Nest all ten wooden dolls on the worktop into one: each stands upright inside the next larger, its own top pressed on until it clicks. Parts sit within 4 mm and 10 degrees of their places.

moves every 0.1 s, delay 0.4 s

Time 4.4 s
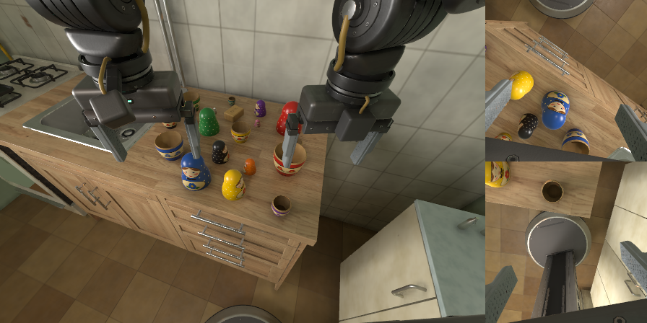C548 R533567309500600500600500506110e596491304 L465563309500600500400500494110e404487293 E497548

hold
B502500505
B506500518
B511500535
B515501551
R496501503 L496501502 B519501562
B521501569
B522501569
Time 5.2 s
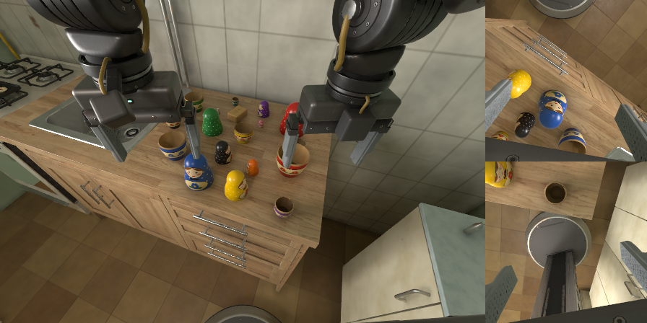C548 R533567309500600500600500506110e596491303 L465562309500600500400500494110e404487295 E497548

R500499499 B521501567
B518501556
B512501541
B507500524
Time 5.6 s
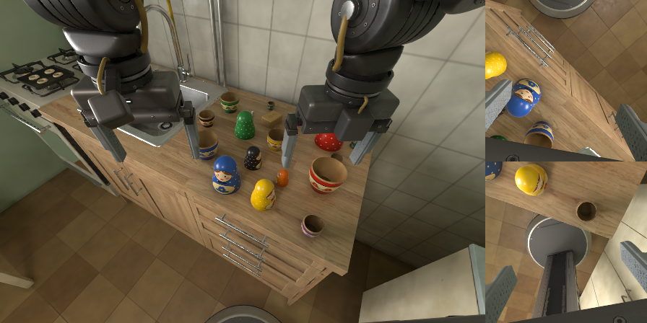C548 R533567309500600500600500506110e598491300 L465563308500600500400500494110e406487294 E497548

R502499497 L502499498 B503500507
R503499497 L503499498 B501500494
R503500498 B500500484
B499500475
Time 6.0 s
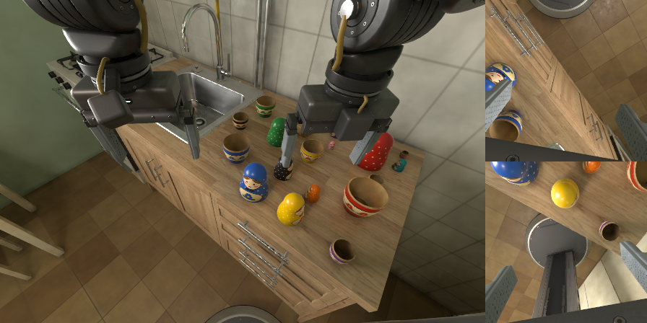C548 R533567309500600500600500506110e597491302 L465563308500600500400500494110e405487293 E497548

L501500501 B499500467
R501500500 B500500460
B500500453
B499500446
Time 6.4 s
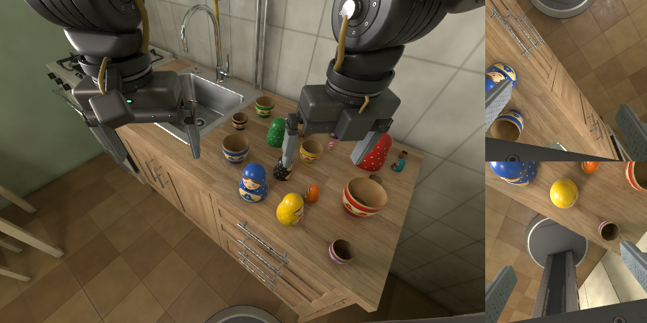C548 R533567309500600500600500506110e596491304 L465563309500600500400500494110e404487294 E497548

B499500439
B500500434
B500500428
L501500500 B499500424
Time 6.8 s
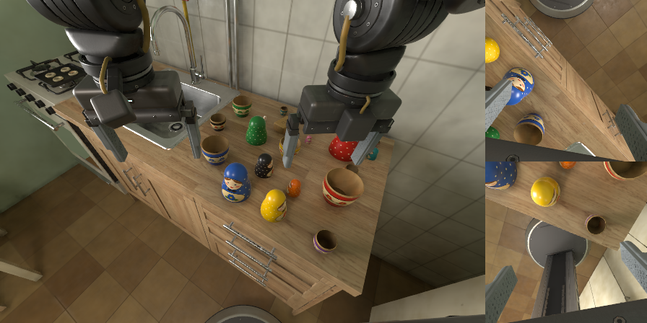C548 R533567309500600500600500506110e596491304 L465563309500600500400500494110e404487293 E497548

B499500419
B499500416
B499500415
R501500499 B499500412
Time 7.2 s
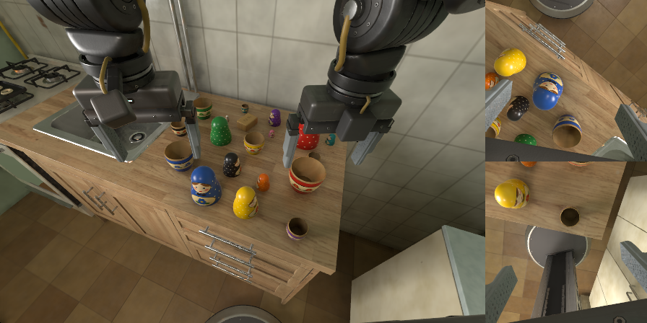C548 R533567309500600500600500506110e594491307 L465563309500600500400500494110e402487291 E497548

B500500412
B500500414
B499500414
B499500418
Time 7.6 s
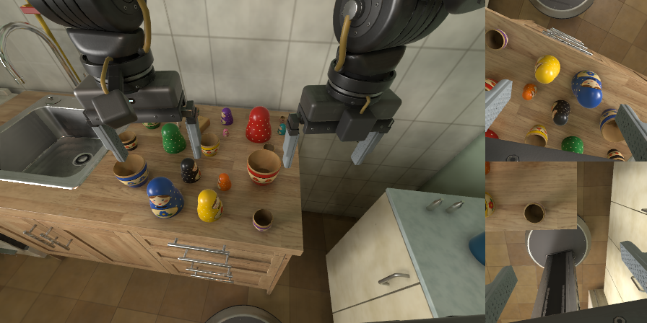C548 R533567309500600500600500506110e593491307 L466563309500600500400500494110e402487290 E497548

B499500418
B500500422
B499500428
B499500433
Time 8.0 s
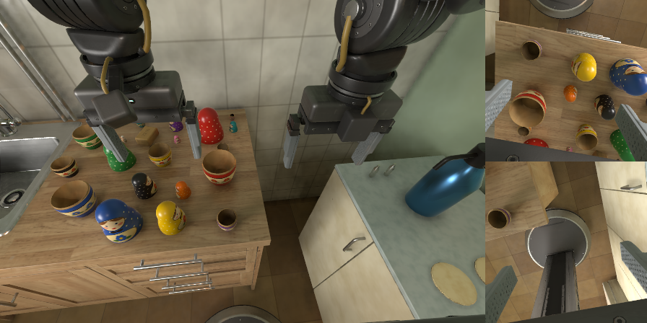C548 R533567309500600500600500506110e594491307 L466563309500600500400500494110e402487290 E497548

B499500439
R498499499 B500500445
B500500452
L499500500 B500500460
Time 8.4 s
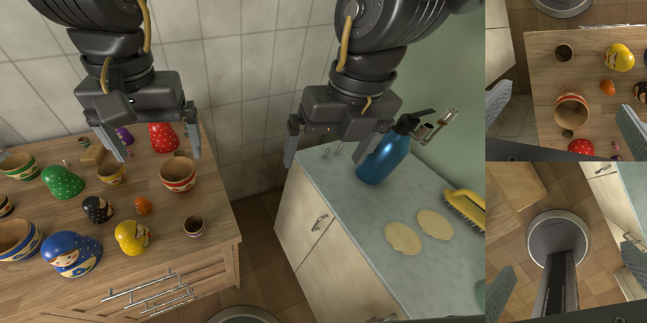C548 R533567309500600500600500506110e594491306 L465563309500600500400500494110e402487291 E497548

B500500467
B500500476
B500500484
R499500500 L498500499
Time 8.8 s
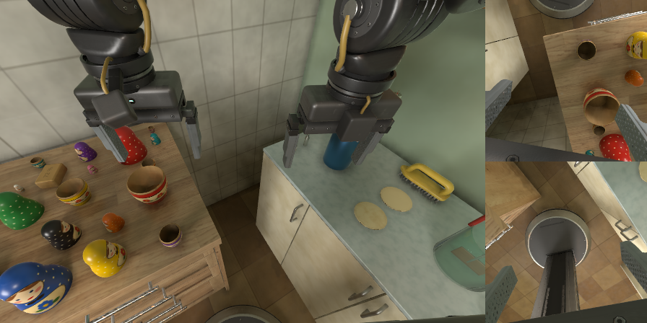C548 R533567309500600500600500506110e595491306 L465563309500600500400500494110e403487292 E497548

hold
hold
hold
hold
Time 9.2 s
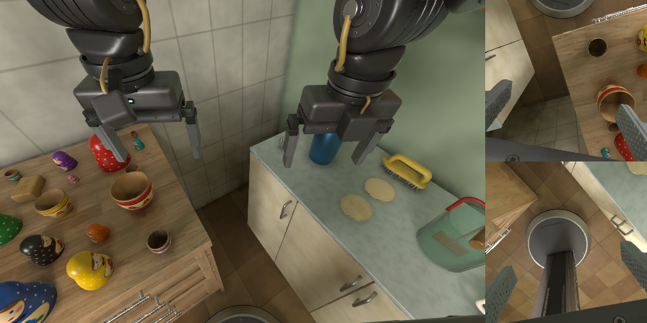C548 R533567309500600500600500506110e596491304 L465563309500600500400500494110e404487293 E497548

hold
E505499
E527496
E558491
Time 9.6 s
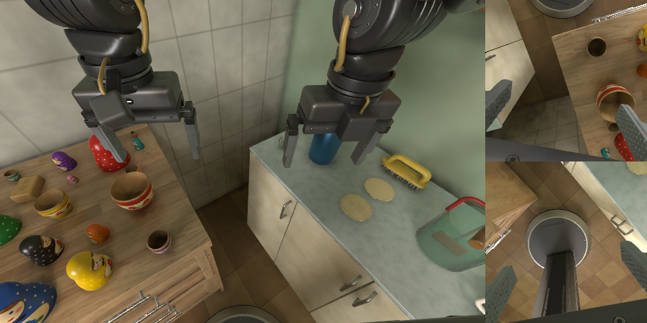C548 R533567309500600500600500506110e596491304 L465563309500600500400500494110e404487293 E497548

E590486
E608483
E607484
E584487
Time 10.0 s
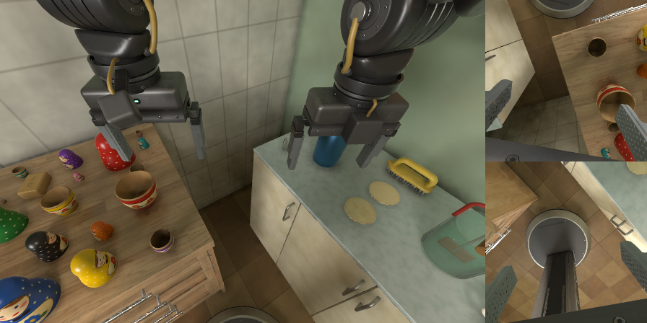C547 R537567307500600500600500501110e599491299 L469563310500600500400500499110e407487298 E500548

hold
hold
hold
hold
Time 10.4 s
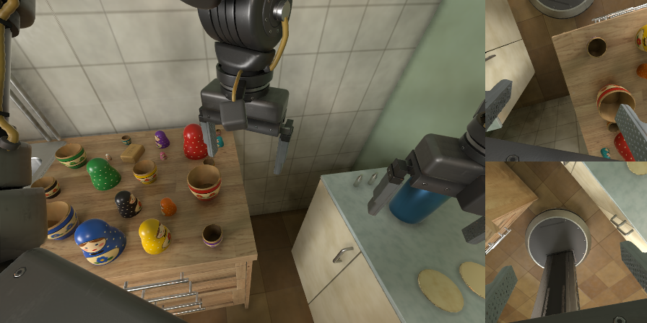C544 R565569285500600500592500460110e619492251 L504564315500600500408500540110e443488329 E524544

hold
hold
hold
R501500499500501500500 L497503507499497500460e494499499
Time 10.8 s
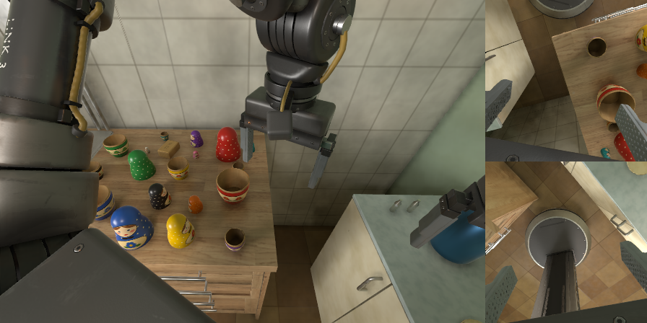C542 R571569276500600500586500449110e620493236 L515565313500600500414500551110e455489335 E531543

R502500499500503500500e498495495 L494506516499493500460e488497499
R503500498500504500500e497493492 L489510529498487501460e481497499
R502499498500504500500e497493492 L484512539497483501460e478502504
R503500498500505500500e500497493 L479514547495479502460e475505506
R505500498500507500500 L476515551495477501469e474510510
R506500497500508500500 L474515551495476501500
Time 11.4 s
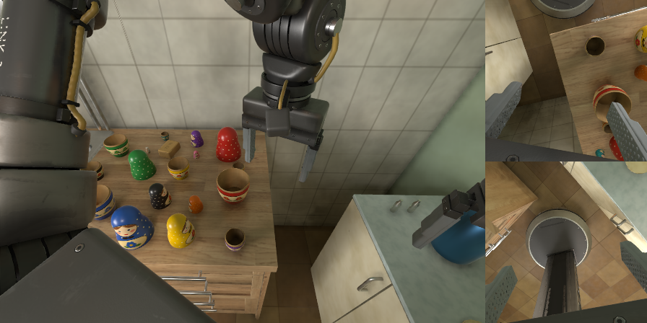C542 R572569276500600500585500447110e620492235 L513566317500600499411500546083e453488335 E531543

R507500496500509500500e501497490 L473515551495475501500
R506500496500509500500e499495489 L472515549495475501500
R506499495500509500500e499495488 L470515548496475500500
R507499495500509500500e502498491 L468515546496475499500
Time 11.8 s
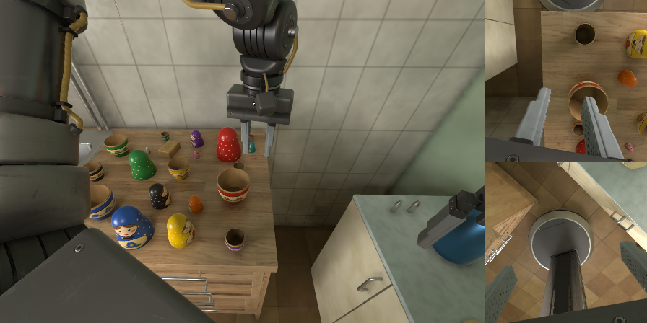C542 R573569275500600500580500441110e620490232 L505572336499600492402501518031e444490337 E531543

R507500496500510500500e504500492 L466516545495474499500
R507500496500510500500 L465517544495474499500
R507500496500510500500 L464517543495474498500
R507500495500510500500 L462517541496474498500
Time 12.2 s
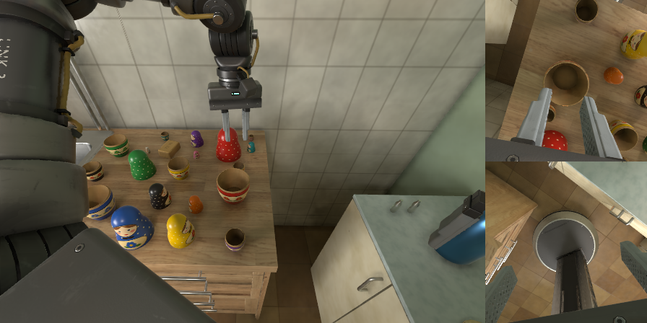C542 R575569273500600500574500432110e620489228 L495577352502599485401500489031e434498343 E531543

R507500495500510500500 L460517539496474498500
R507500495500509500500 L459517537496474497500
R508500496500509500500 L458517536497474496500
R508500496500510500500 L456518535497474496500
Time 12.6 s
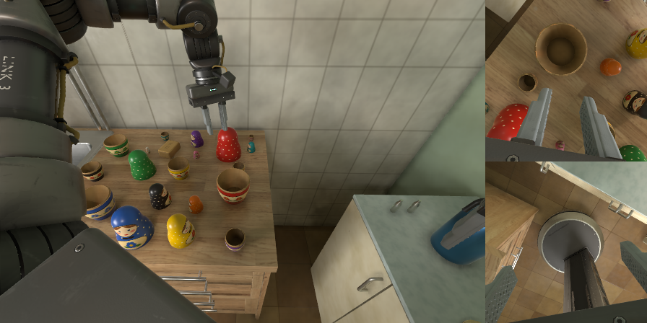C542 R579569271500600500562500422110e622489225 L480584372512597480413500451031e424507346 E531543

R507499496500510500500 L455518533497474496500
R507500495500510500500 L454519531498474496500
R507500495500510500500 L453520529498474496500
R507500495500510500500 L452520527499475495500
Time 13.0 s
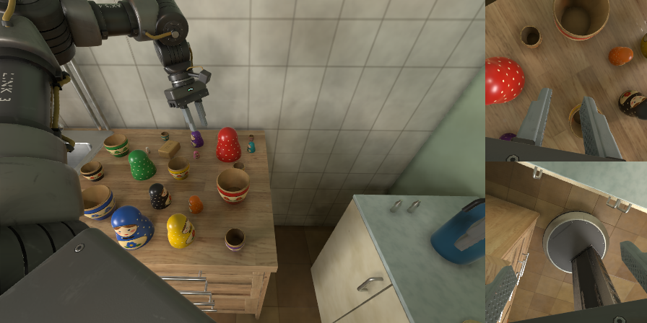C542 R582569270500600500552500414110e624490223 L463591386523595480435500424031e414516348 E531543

R507500495500510500500 L451520526499476495500
R507500496499509500500e500498492 L450521524500476495500
R507500496500509500500e497495491 L451522522500476495500
R506500496500508500500e497494490 L450524520500476495500
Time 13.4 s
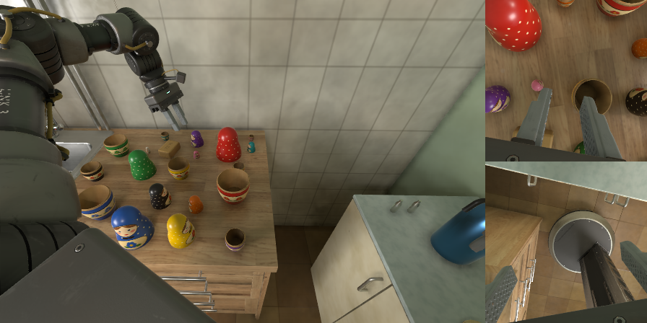C542 R584569268499600500541500409110e626491220 L448598397533593486462499408031e405525347 E531543

R505499496500507499500e498496491 L450525519500478496500
R505500497500507500500e499498494 L450528517501479496500
R505500497500506500500 L453531515501480496500
R504500498500505500500 L463533511501484497500
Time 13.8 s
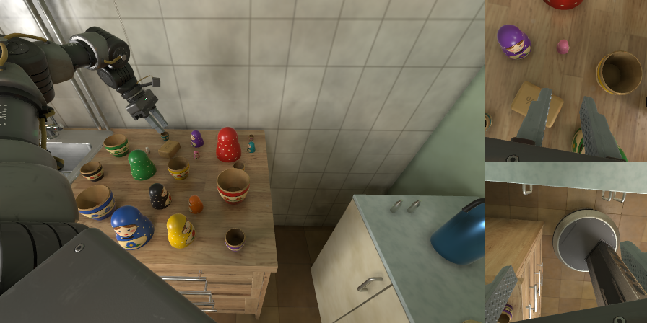C542 R587569266500600500527500404110e627491217 L426607408544590499498500400031e396534345 E531543

R503500498500504500500 L474533508501489498500
R502500499500503500500 L487527504
R502500499500502500500 L496519502501498500500
R502500499 L501510501501499500500
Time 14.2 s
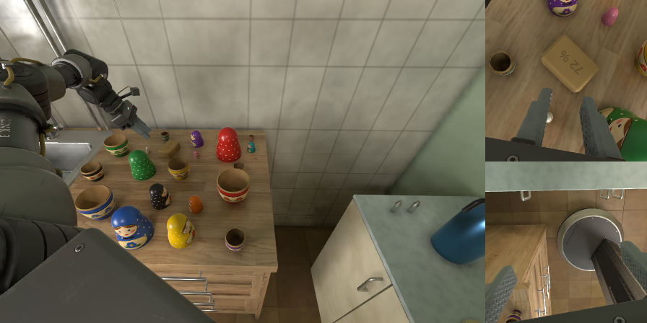C542 R589569265500600500519500402110e626490214 L407619414547587512526499403031e391543344 E531543

hold
hold
hold
hold
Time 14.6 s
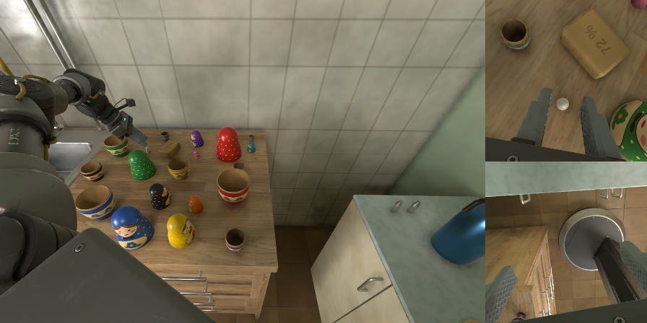C542 R590569265500600500515500401110e627491213 L402629415547587516532499405031e389550343 E531543

hold
hold
L501499500
hold
hold
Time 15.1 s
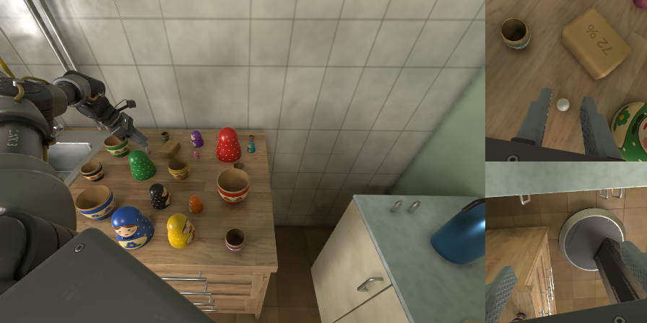C542 R590569265500600500515500401110e627491213 L402629415547587516533500406031e389551343 E531543

hold
L502506500
L503512499
L502515499
L500513500501500500469
L500508500
L500504500
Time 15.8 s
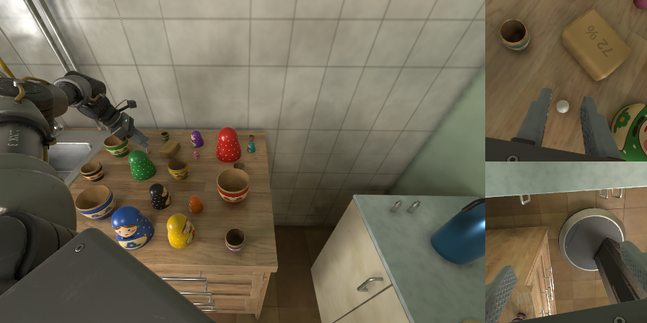C542 R590569265500600500515500401110e627491213 L402630416547587516533500406031e389551343 E531543

hold
hold
hold
hold
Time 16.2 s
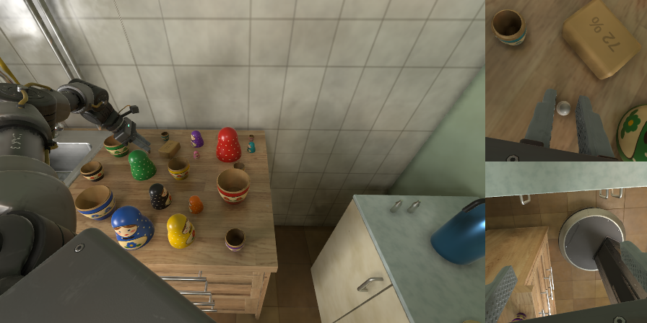C542 R590569265500600500515500401110e627491213 L403635415547586517533500406015e388554342 E531543

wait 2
L500492500
L502483500
L509471502500499500500
L519464503499498500500
L533462506499497500500
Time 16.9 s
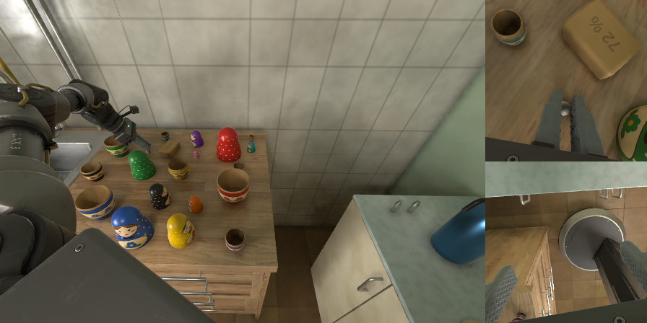C542 R590569265500600500515500401110e627491213 L402635415547586517533500406011e388554343 E531543

L544467509500495500500
L550475511500494500500
L552481511500494500500
L555485512500494500500
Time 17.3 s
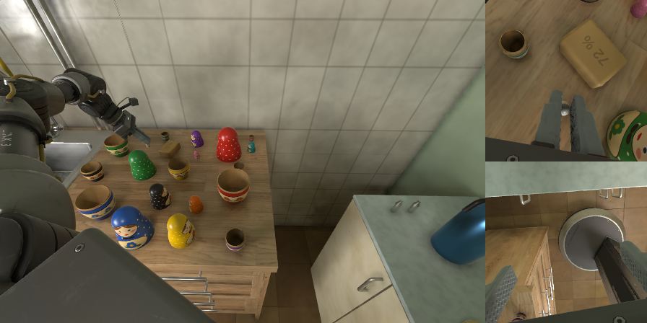C542 R590569265500600500515500401110e627491213 L405627416547586517534501406011e388549342 E531543

L556489512500494500500
L557492512500494499500
L557494512500494499500
L556497512500493500500
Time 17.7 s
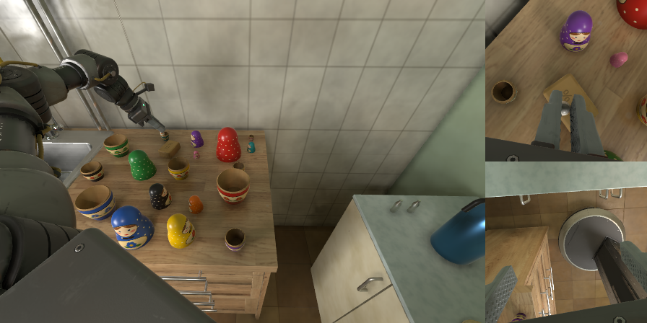C542 R590569265500600500515500401110e627491213 L424614420545587521541500409011e389545343 E531543

L556499512501493500500
L556501512501493500500
L556503512500494500500
L556504512500494500500
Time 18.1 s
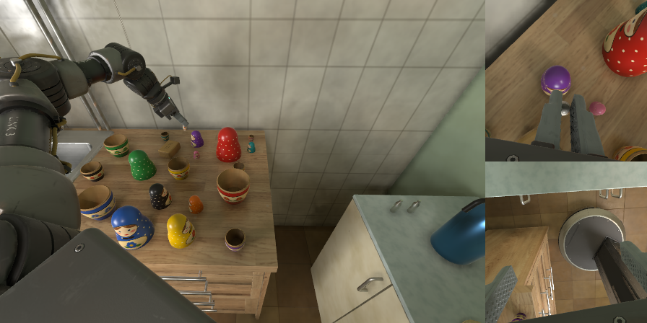C542 R590569265500600500515500401110e627491213 L446611425544587524548500412011e398543348 E531543

L556506512500494500500
L556508512501493500500
L555510512501493500500
L554514511501494500500
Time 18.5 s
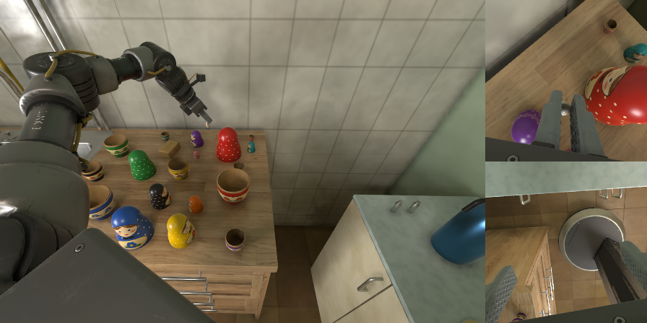C542 R590569265500600500515500401110e627491213 L468611430541587528556500417011e411543355 E531543

L552517511500494500500
L544520509500495500500
L533521507500496500500
L520519504501497500500
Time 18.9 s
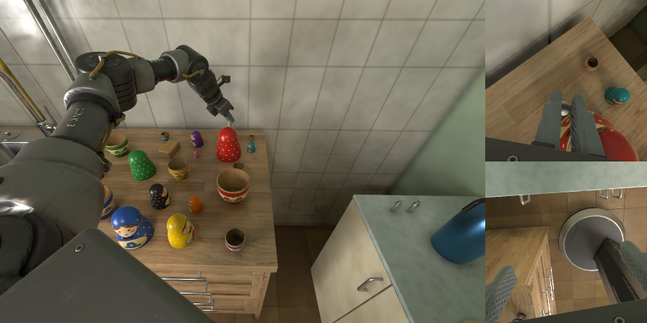C542 R590569265500600500515500401110e627491213 L490615435539587532563500423011e430545360 E531543

L510515502
L502509501
hold
hold
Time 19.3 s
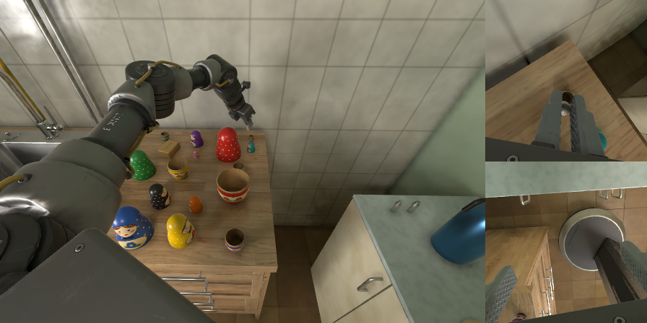C542 R590569265500600500515500401110e627491213 L506621438537587533568500427011e450551362 E531543

hold
hold
L500504500
L499509500
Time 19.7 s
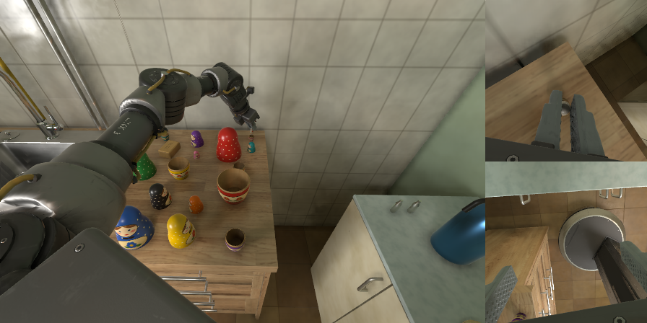C542 R590569265500600500515500401110e627491213 L510626439536587535570500428011e454554362 E531543

L500514500
L500515501
L500513500
L499510500500500500517
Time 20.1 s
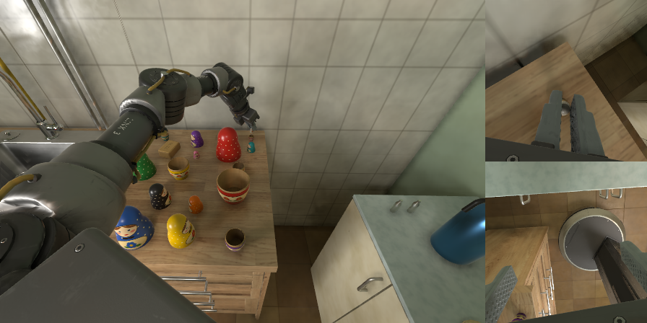C542 R590569265500600500515500401110e627491213 L510626439536587535569500428011e454554362 E531543

L499505500
L500502500
hold
hold
